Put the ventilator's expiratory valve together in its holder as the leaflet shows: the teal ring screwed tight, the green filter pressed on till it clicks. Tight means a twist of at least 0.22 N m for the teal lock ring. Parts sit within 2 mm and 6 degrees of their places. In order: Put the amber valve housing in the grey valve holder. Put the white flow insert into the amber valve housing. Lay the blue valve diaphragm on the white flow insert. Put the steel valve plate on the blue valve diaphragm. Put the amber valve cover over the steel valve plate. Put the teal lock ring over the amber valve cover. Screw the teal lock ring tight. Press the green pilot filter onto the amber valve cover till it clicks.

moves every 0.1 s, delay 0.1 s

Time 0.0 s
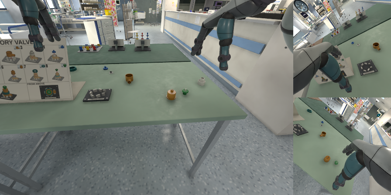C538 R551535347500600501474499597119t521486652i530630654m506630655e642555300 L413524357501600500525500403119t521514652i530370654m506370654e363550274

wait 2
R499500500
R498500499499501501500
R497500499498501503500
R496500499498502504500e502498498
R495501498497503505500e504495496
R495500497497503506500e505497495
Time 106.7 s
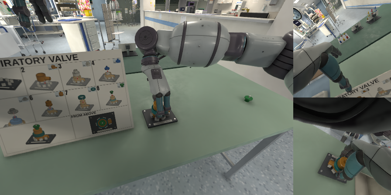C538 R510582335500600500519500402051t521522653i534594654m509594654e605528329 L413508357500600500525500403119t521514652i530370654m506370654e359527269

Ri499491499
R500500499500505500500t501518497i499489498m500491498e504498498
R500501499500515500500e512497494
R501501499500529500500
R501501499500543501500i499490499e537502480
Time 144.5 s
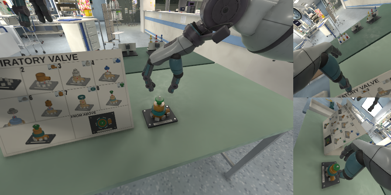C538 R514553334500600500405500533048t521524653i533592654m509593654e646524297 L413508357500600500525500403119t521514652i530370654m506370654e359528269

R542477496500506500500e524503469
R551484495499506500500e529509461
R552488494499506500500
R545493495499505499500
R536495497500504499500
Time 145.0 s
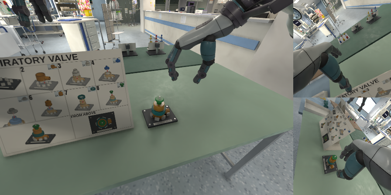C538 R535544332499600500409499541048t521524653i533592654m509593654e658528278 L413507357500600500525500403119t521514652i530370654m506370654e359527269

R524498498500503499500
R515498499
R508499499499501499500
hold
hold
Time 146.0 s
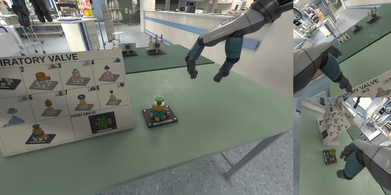C538 R545543331500600500411500545048t521524653i533592654m509593654e662531272 L413507357500600500525500403119t521514652i530370654m506370654e359527269

hold
hold
hold
hold
hold
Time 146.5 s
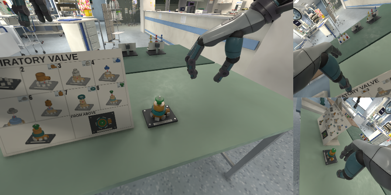C538 R545543331500600500411500545048t521524653i533592654m509593654e662531272 L413507357500600500525500403119t521514652i530370654m506370654e359527269

hold
hold
hold
hold
hold
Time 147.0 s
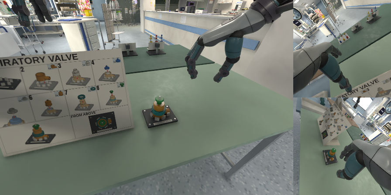C538 R545543331500600500411500545048t521524653i533592654m509593654e662531272 L413507357500600500525500403119t521514652i530370654m506370654e359527269

done
